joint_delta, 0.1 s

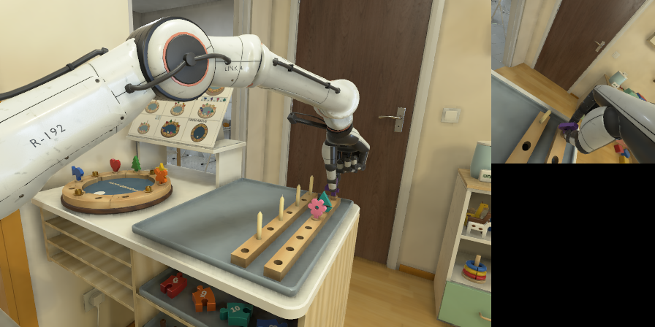R joints 19 51 50 4 46 -36, 888 -207 75, 7 0 -100, 100 -6 7, 0, tips 21 53 176, 23 79 178, 9 62 97, -14 57 86, -30 57 78. Torso joints 387. Base. Camera 53 -385 326, 84 49 -24, 51 -86 4

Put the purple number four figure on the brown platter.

R499492493489516503500t501510497i501491497m500500497r500501497l501501498 B500500500
